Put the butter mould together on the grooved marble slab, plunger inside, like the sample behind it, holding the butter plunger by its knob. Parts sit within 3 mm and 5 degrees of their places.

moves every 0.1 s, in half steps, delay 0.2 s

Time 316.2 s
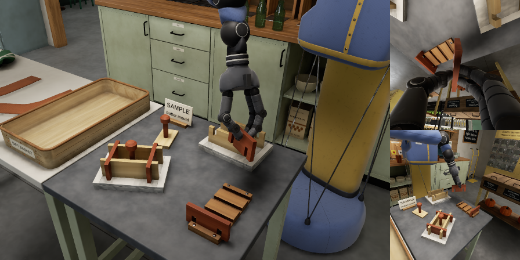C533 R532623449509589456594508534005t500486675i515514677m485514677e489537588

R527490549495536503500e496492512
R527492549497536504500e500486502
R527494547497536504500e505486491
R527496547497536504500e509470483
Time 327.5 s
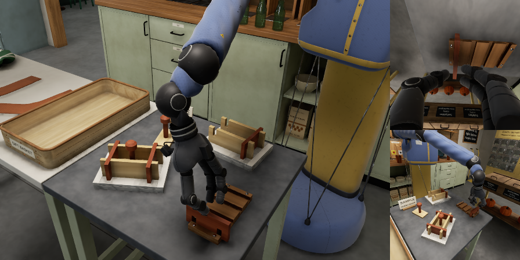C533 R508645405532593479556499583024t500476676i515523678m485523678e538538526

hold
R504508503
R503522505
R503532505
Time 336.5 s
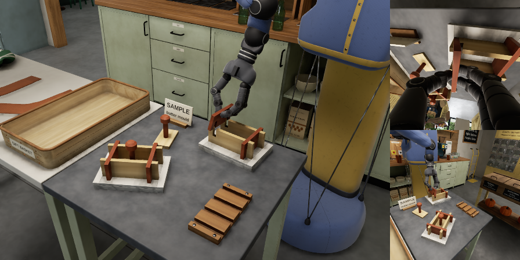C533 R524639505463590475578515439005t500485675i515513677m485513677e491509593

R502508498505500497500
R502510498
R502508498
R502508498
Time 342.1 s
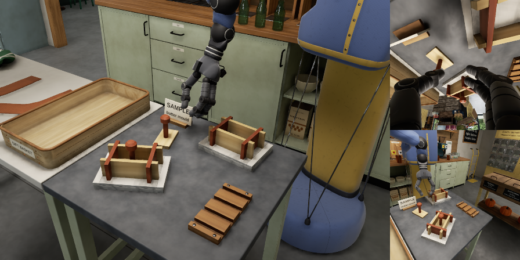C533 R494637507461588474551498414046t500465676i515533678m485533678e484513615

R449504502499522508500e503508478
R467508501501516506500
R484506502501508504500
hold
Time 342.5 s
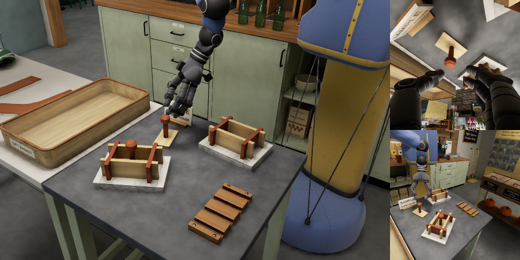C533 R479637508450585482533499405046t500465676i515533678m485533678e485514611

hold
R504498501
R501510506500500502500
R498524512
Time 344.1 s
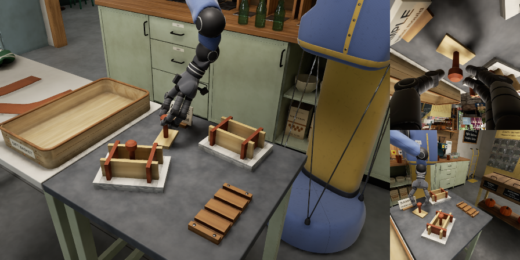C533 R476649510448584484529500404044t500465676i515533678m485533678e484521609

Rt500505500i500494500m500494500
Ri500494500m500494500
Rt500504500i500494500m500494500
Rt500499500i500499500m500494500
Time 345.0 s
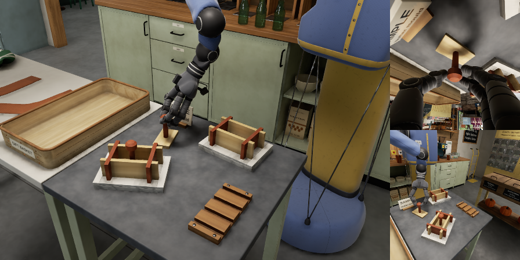C533 R476649510448584484529500404025t500474676i515522678m485521678e484521609

R502478500i500483494
R504458499
R512434498500496502500
R523416497500490502500t500523491i500481493m500483494e505450523
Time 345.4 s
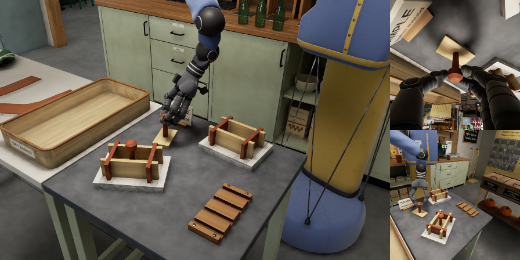C533 R475648510448584484529500404023t500475676i515522678m485520677e484520609

R539410494500480502500t500526489i500479492m500481493e506444529
R554416490500470502500t500529487i500476491m500478491
R562432489500466502500t500531486i500475490
R562446489500466502500m500478491
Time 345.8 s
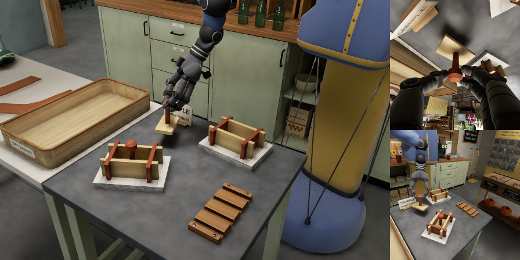C533 R480632509448583479537500407023t500475676i515522678m485520677e485510614

R565460487500464502500
R565466487500464502500
R564474489498464500500e496498540
R564480489498464500500
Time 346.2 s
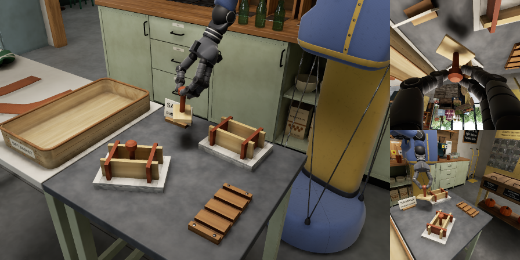C533 R493620507454582466559501420022t500476676i515522678m485520677e486504621

R564484489498464502500
R565486487498464502500
R563492487498464500500
R562496489496464499500e490526539
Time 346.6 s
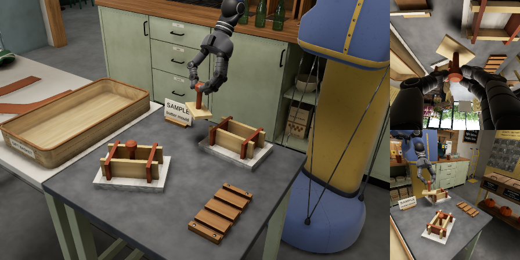C533 R508615504465581453580501441022t500476676i515522678m485520677e485504628

R562500489496462499500e490528537
R565504487498462500500e489532531
R565510487498464500500e488538528
R560516489496466499500e490540523
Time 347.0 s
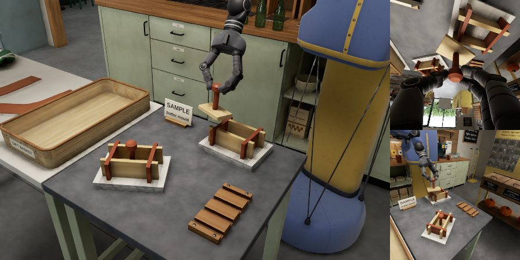C533 R519615501476580445592501461022t500476676i515522678m485520677e484506632

R552528490496468499500
R542534492498474498500
R527534496498484498500
R512528498
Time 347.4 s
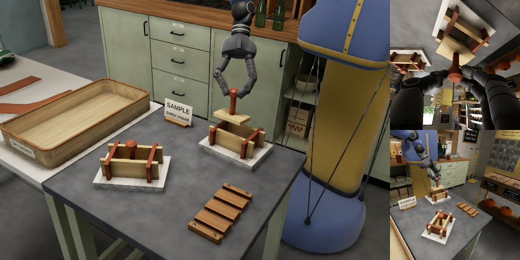C533 R532619498490579440599501485022t500476676i515522678m485520677e482513634

R506516501
hold
hold
R502498498
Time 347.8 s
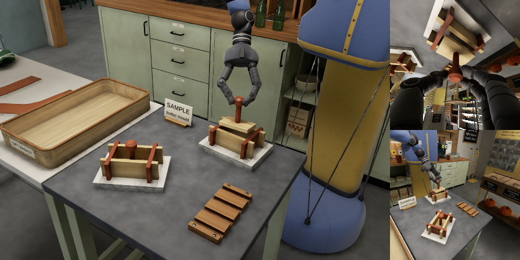C533 R535625498495579439600500492022t500476676i515522678m485520677e481519634

hold
hold
hold
hold
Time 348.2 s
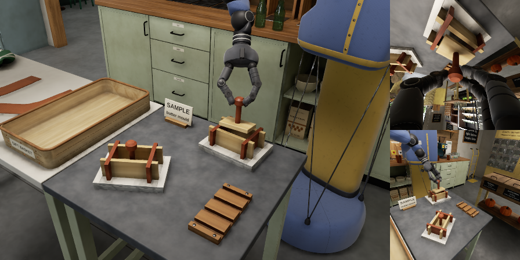C533 R535625498495579438600500492022t500476676i515522678m485520677e481519634

R502502500502500498500
R502506498507502497500
R503506496507502497500
R505506497504502499500
R502506500
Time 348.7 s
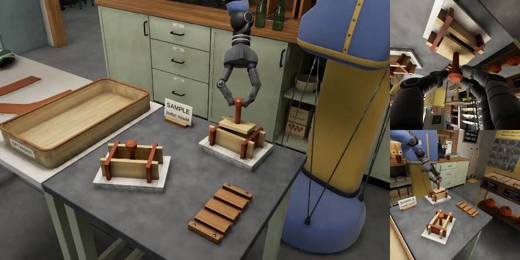C533 R535626498496580440600499491022t500476676i515522678m485520677e481519633

R501504504e499500506
R501502506e499502510
R504502503502500500500
R502506498504500501500
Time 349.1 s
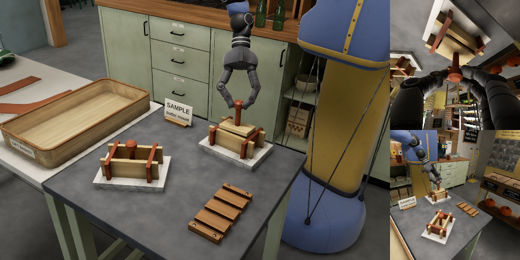C533 R535628498496581442600498490022t500476676i515522678m485520677e481519631

R503508494506500501500
R503508494506500501500
R503506492506500501500
R503506494506500501500
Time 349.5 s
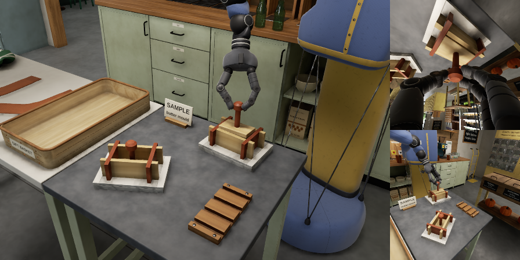C533 R535629498496583444600498490022t500476676i515522678m485520677e481519629

R503506494506500501500
R503506494506500501500
R503506496
R504508499502500500500
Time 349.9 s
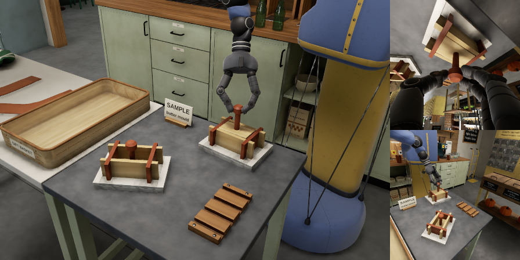C533 R535632496496585448600499490022t500476676i515522678m485520677e482518623

R504510501
R504508501
R502508500
R502508498
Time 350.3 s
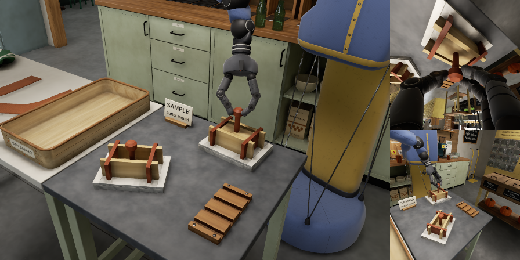C533 R535634496496586449600499491022t500476676i515522678m485520677e482519622

R504508499
R504508501e500504502
R502508500
R502508500
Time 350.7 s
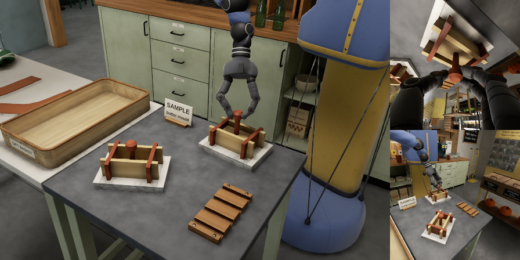C533 R535636496496586449600499491022t500476676i515522678m485520677e482521622

R502508500
R502508500
R502508500
R504508501
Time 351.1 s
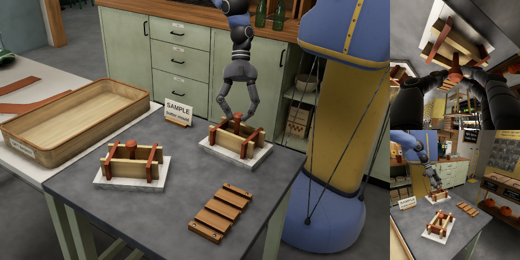C533 R535639496496586449600499491022t500476676i515522678m485520677e482521621

R504508501
R502508498
R502508498
R502508500
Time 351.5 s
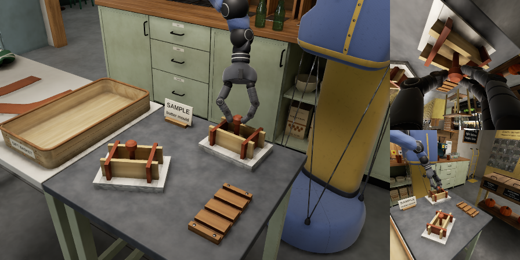C533 R535641496496586449600499491022t500476676i515522678m485520677e482523621

hold
hold
hold
hold
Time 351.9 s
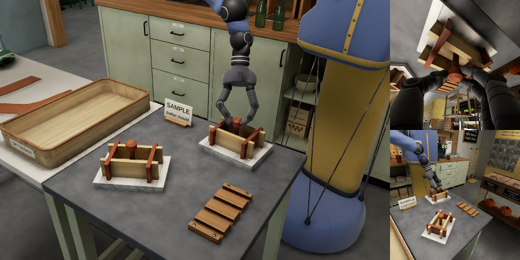C533 R535643496496586449600499490022t500476676i515522678m485520677e481525621

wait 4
Rt500519493i500484495m500486495
Rt500503499i500497499m500497499
Rt500499500i500501500m500501500
Rt500498500i500502500m500502500
Rt500497500i500503500m500503500
Rt500494500i500507500m500508500
Rt500490500i500510500m500512500
Rt500494500i500508500m500510500
Ri500504500m500505500
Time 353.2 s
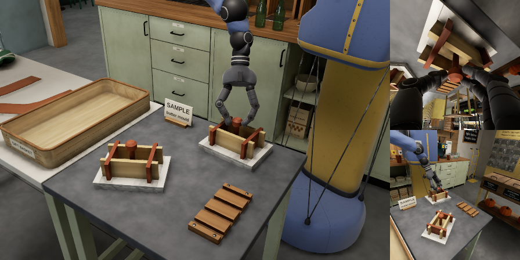C533 R535643496496586449600499490031t500471676i515526678m485525678e481525621

hold
Rt500500501
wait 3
R504476499
R504452503
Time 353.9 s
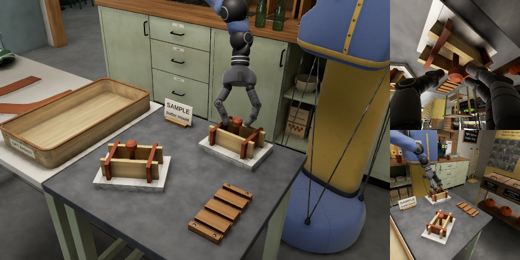C533 R535643496496586449600499491046t500465677i515534678m485534678e481525621

R504426517
R505414535e502446551
R507418548e505444557
R508436554
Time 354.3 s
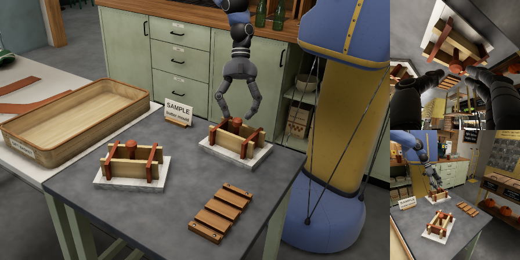C533 R535634498496586449600499490046t500465677i515534678m485534678e482520624

R508458544
R506474529
R504490515
R503496505
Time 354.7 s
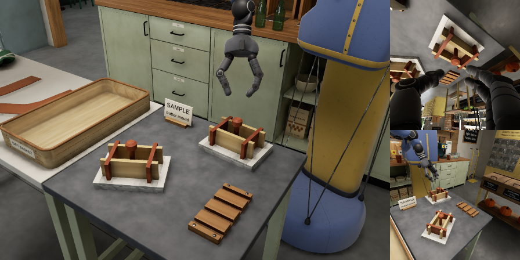C533 R536620508496585448600499490046t500465677i515534678m485534678e483510637

R504498501
hold
hold
hold
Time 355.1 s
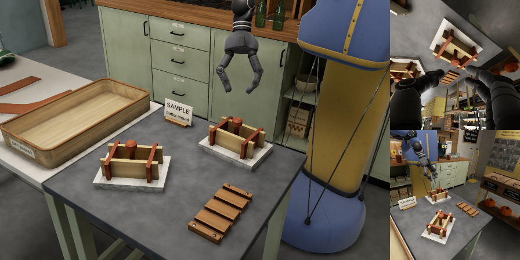C533 R536619509496586449600499490046t500465677i515534678m485534678e483509637

hold
hold
hold
hold
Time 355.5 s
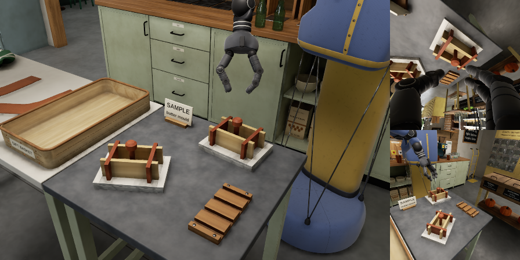C533 R536619510496586449600499490046t500465677i515534678m485534678e483509638

hold
hold
hold
hold
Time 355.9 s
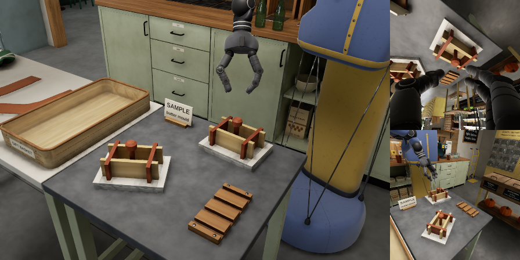C533 R536619510496586449600499490046t500465677i515534678m485534678e483509637

done
